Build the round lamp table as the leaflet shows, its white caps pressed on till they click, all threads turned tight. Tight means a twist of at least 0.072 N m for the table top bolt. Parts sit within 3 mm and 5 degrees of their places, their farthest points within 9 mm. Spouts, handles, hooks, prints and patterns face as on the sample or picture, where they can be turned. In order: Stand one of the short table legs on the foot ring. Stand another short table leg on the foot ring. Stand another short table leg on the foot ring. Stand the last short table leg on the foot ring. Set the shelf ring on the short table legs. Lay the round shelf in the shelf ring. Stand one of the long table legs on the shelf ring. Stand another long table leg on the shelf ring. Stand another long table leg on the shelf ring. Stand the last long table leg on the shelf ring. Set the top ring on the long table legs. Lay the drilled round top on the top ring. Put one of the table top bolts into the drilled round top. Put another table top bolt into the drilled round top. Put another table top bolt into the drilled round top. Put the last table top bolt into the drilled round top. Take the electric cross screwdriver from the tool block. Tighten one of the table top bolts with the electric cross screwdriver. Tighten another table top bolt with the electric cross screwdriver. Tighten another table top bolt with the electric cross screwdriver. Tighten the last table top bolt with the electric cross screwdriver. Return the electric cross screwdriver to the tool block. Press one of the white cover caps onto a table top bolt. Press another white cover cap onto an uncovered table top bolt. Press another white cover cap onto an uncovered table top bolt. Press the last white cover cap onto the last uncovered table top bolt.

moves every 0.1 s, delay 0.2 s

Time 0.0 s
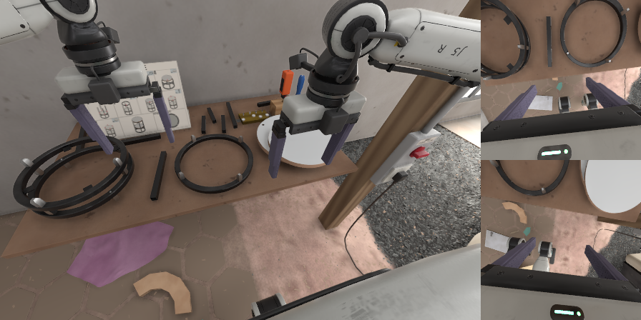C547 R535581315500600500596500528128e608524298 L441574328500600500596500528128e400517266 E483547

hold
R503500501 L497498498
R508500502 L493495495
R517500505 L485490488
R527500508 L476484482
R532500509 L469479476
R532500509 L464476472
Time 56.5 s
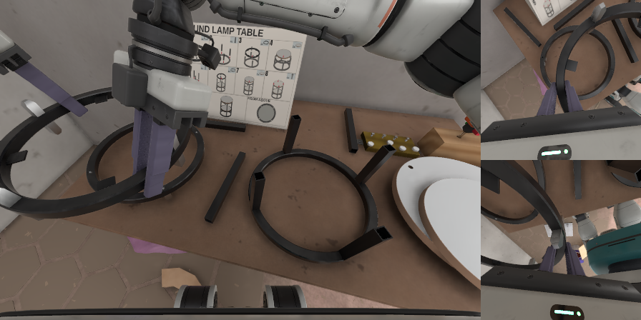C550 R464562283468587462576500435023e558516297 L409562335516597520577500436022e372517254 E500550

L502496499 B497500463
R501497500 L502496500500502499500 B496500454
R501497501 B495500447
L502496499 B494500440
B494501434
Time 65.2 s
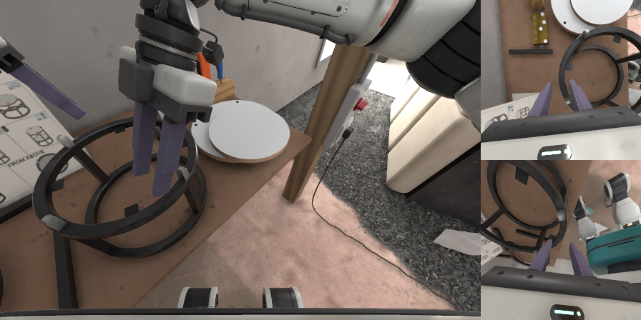C550 R464560286468587462576500435046e559514297 L407561334517597520576500435045e371516254 E500550

R500481500e500481500 L500481500e500480500
R500481500e500481500 L500482500e500481500
R500482500e500482500 L500482500e500482500
R500482500e500482500 L499482500e500482500
R500485500e501484501 L500485500e499483500
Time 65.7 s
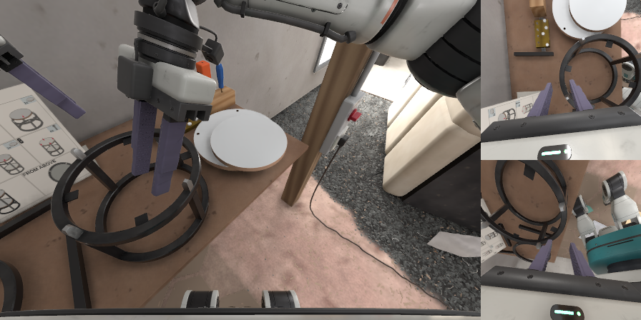C550 R465560286468587462576500435046e559514297 L407561334517597520576500435045e371516253 E500550

R500492500e501488501 L500491500e499487499
R500498500
hold
hold
hold
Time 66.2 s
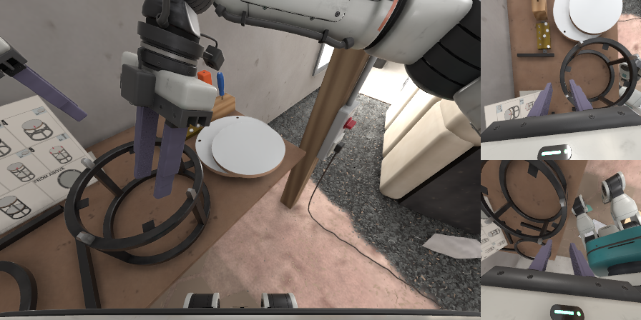C550 R465563285468587462576500435046e559516297 L407563334517597520576500435045e371518253 E500550

hold
L500500500 B502500500
B506500501
B508500502
hold
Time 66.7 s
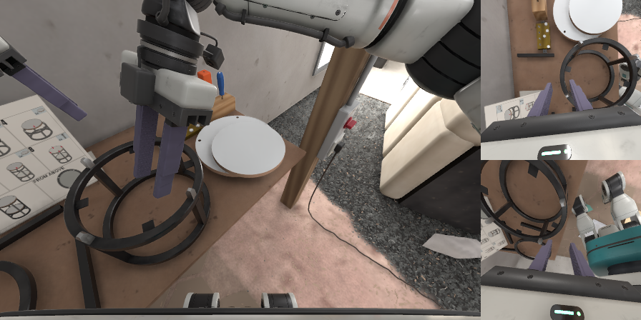C550 R464562286468587462576500435046e559516298 L407562334517597520576500435045e371518254 E500550

hold
hold
hold
hold
hold
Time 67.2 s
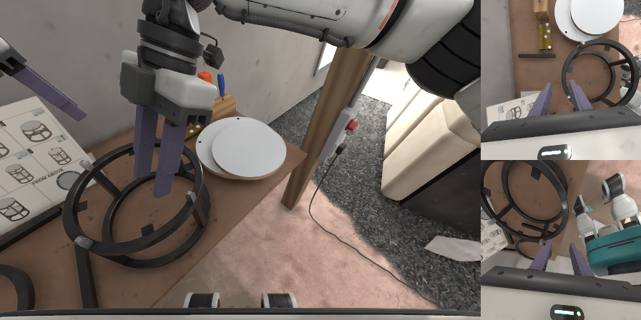C550 R464562286468587462576500435046e559516297 L407562334517597520576500435045e371518253 E500550

R505503504500501499540 L506502503500501500540
R510506510500503498540 L515504507500503501540
R519511519501505497540 L527507514499506502540
R527516526502507496540 L538511519499509503540
R534520533502510495523 L545515523499511503540
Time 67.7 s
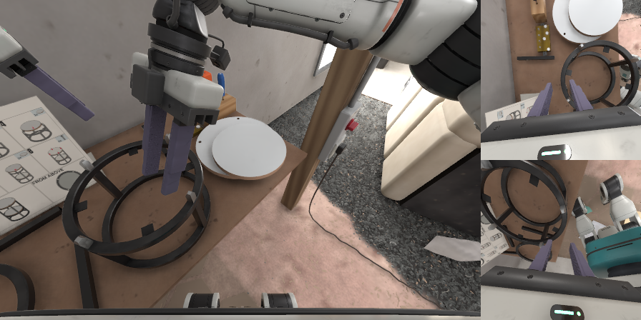C550 R469565290469588464574499432067e563517297 L414564337516597518573501432045e373516258 E500550

R537522536501511494500 L549518525500513503524e529493537
R538523538502511493500 L549521525499514503500e533495537
R538523538502511494500 L548523524499514504500e537499537
R539522537503511494500 L547527523499515504500
R539522537503511494500 L545530522499516503500
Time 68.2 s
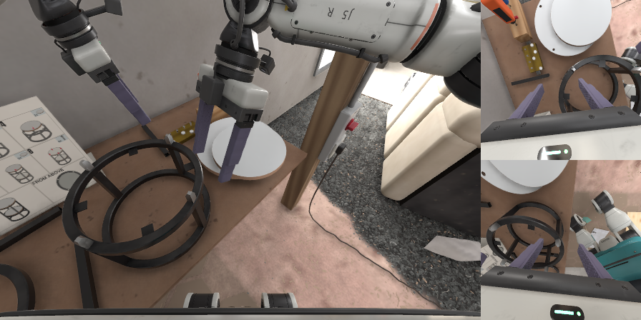C550 R489577309472592473558494419090e576520296 L439574350513598512554503416090e391514278 E500550

R538522538503511494500 L542534521499517503500
R538523538502511495500 L539538520499518503500
R539522538503511495500 L534543517499519503500e542522523
R539523537503511495500 L529547514498519503500e542525518
R538522537503512495500 L522546511499517503500e537527514
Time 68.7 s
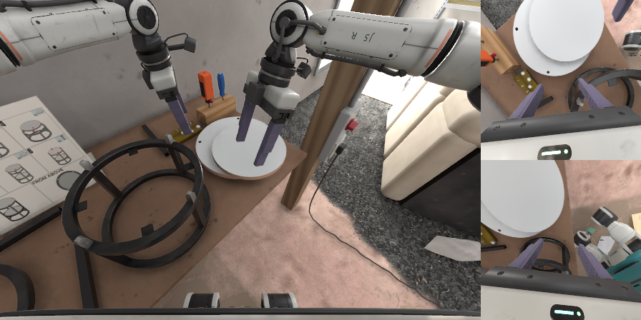C550 R510589330476596482539493408090e585524294 L462594361510599504523502403090e414523295 E500550

R538522538504512496500 L515543508499514502500e531524509
R538522537504511496500e504505499 L507534505499509501500
R538522537503511496500 L503524503500505500500
R537521538504512496500 L501514501
R536523536504512497500 L500507500
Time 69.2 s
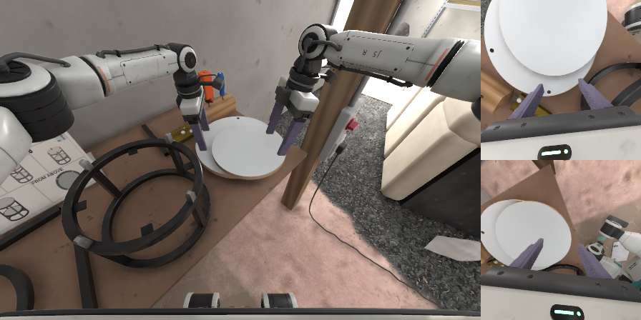C550 R531601350481598492518496402090e587528294 L469614364507600499501499400090e430535299 E500550

R531522531503510497500 L500502500
R525520524503507498500
R515517515502504498500
R508514508502502499500
R502510504
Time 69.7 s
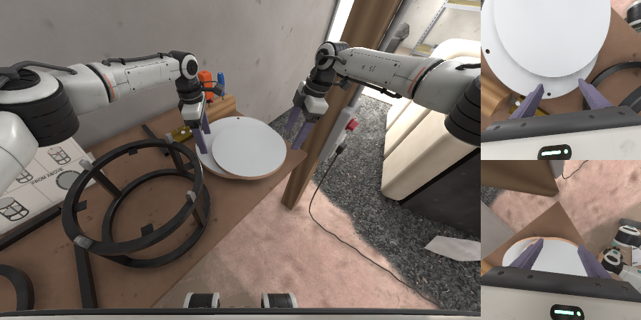C550 R547612364484599499502499400090e584535296 L469616364508600500501500400090e429536299 E500550

R501506501
hold
hold
R500500500500501500500
hold
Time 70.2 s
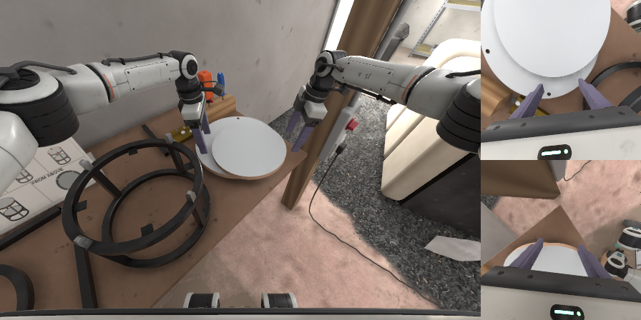C550 R547615365485599501501501400090e584536296 L469616364508600500501500400090e429536299 E500550

hold
R499504500 L501504500
R499508499 L502508500
R498513499 L503512500
R498516499 L504514499500500501500
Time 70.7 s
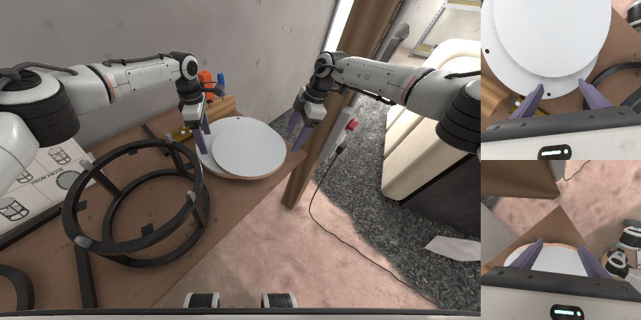C550 R547617365485599501501501400090e584537296 L470618364508600500501500400090e430537299 E500550

R496515499499500500500 L504513500
R495511500 L505510500
R493505500 L506505500
R493502500 L507501500
R493500500 L508500500
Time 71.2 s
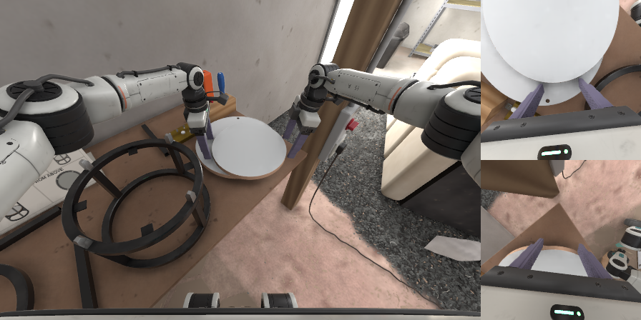C550 R544623365485599500501500400090e581541296 L472624364507600500501500400090e433540299 E500550

R491500500 L508500500
R489500500 L510500500
R487500500 L511500500
R487499500 L512499500
R487496500 L512497500
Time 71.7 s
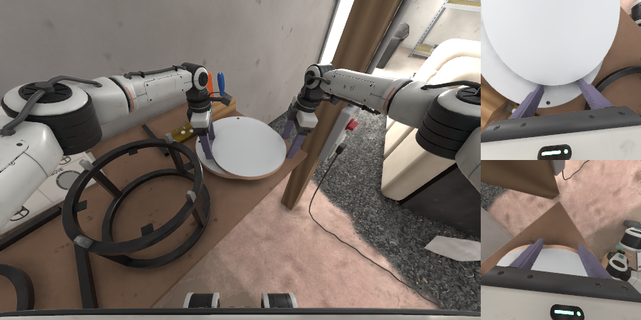C550 R544623365487599499501500400090e579541297 L473623364504600500500500400091e436541300 E500550

R487491500 L512491500
R487483499 L511483499
R486472497 L510473498
R484464495 L508465496500500496500
R480458491500502504500 L504458494500501496500e484474498
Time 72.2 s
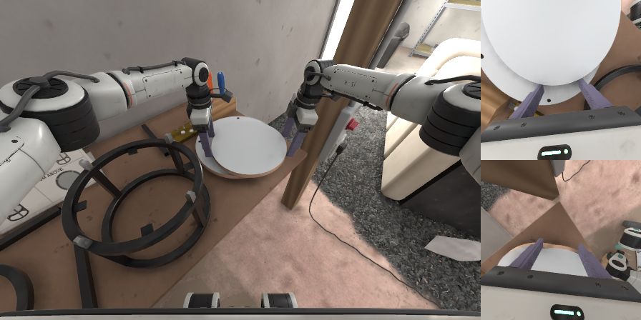C550 R544618364488599500501500400090e581537296 L473618364503600500500500400091e434537299 E500550

R476454487 L501455491
R472453484501502504500 L497454488500502496500
R469455481500503504500 L494455486500502496500
R466456478500503504500 L491456484500503496500
R464459475500504505500 L489459482500503495500e471478488
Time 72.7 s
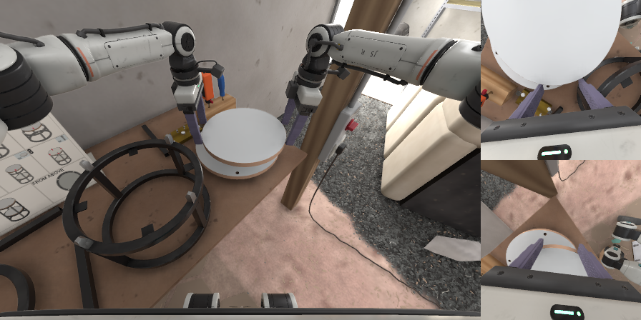C550 R537597358489599500498500400090e585526294 L466597360503600500497500400091e423525297 E500550

R461463473500504505500 L487464480500504495500e469480485
R458468471500504504500 L484468479500504496500e469485484
R455473469501504504500e495480497 L481474477499504496500e468489482
R453479467501505505500e493483497 L480480476499504495500e467493481
R452485466500505505500e490487499 L479486475499505495500e467497479
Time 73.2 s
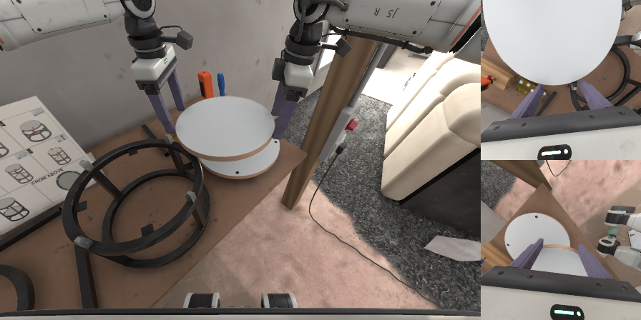C550 R522580343489599501491500400091e585515292 L451580350503600500490500400091e406515289 E500550

R451491466500505505500 L477491474499505496500e467500477
R450494467501505505500 L477495474500505496500e468501476
R450497467501505506500 L477498474499505496500
R450499467501505506500 L477501474499505495500
R450500468501505506500 L477502474499505495500
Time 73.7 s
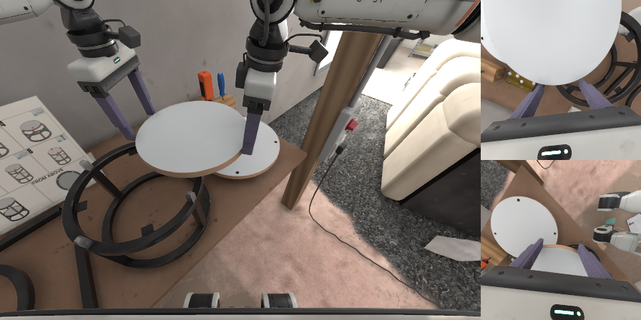C550 R502578325490599502482500402091e577509292 L432577338503600500482500402091e388515277 E500550

R450500468501505506500 L477502474499505496500
R450500468501505506500 L478502473498505496500
R451498468501505506500 L478501473498505496500
R451497470502505506500 L478500474498504495500
R456497475502504506500 L483500477498504495500
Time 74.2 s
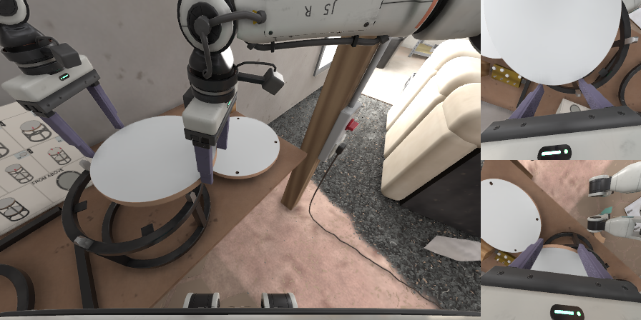C550 R482580307490599502474500403091e562505293 L413579326503600499474500403091e374521261 E500550

R463499480502503506500 L489501480498503496500e490504481
R472501489 L498504486
R480503496502501506500 L504506491498501496500
R485502500 L509506495
R487500502 L511504496
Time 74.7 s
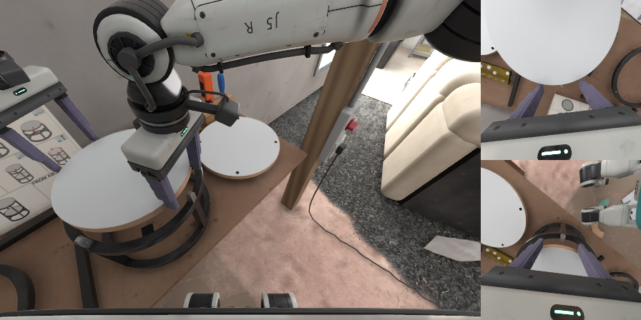C550 R471583297491600503470500405091e551505292 L403582319503600499470500405091e369524252 E500550

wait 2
L512499496
hold
R488496504
R488498504 L512501497
R488501504e501498499 L512505497
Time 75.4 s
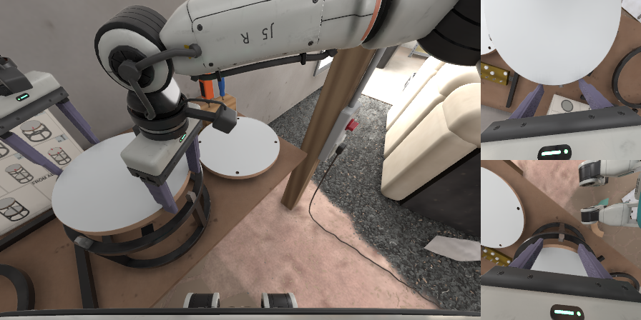C550 R470584297491600503470500405091e551505293 L403583318502600499470500405091e369524252 E500550

R488505504 L512508497
R488507503 L512510497
R488507503 L512511497
R488507504 L512511496
R488506504 L512510496
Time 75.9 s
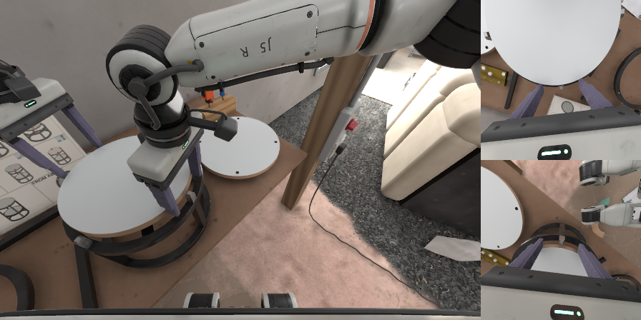C550 R470589297491600503470500405091e550506293 L403588319502600499469500405091e369526252 E500550

R488506503 L512510496
R488505503 L512509497
R488503504 L512507497
R488501504 L512504497
R489501503 L512503496
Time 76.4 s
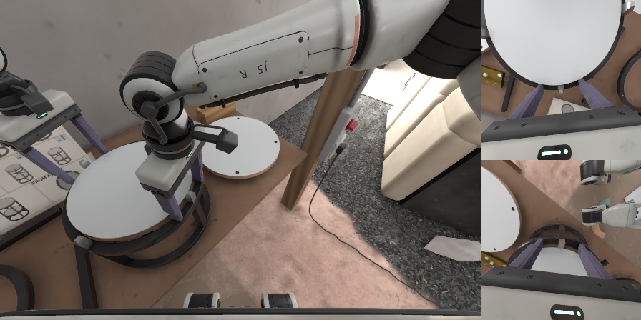C550 R470594297490599504470501405091e550509294 L403593319503600499469500405091e368527252 E500550

R490500503 L511502496
R492499502 L509500497
R494499501 L507499498
R497499500 L504499499
R500499500 L501499500
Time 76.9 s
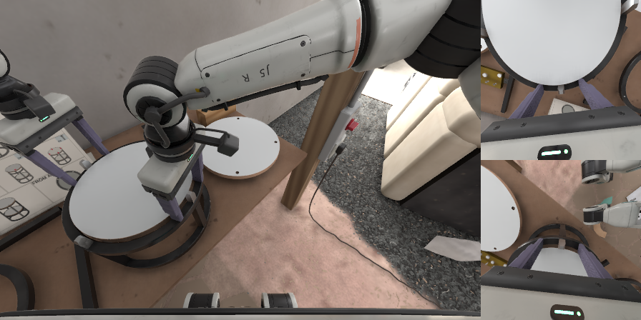C550 R470595297489599505470501405091e551509294 L403594319504600499469500405091e368528251 E500550

R503499499 L498498500
R504499499 L497499501
R504500499 L497500501
L498500501
hold
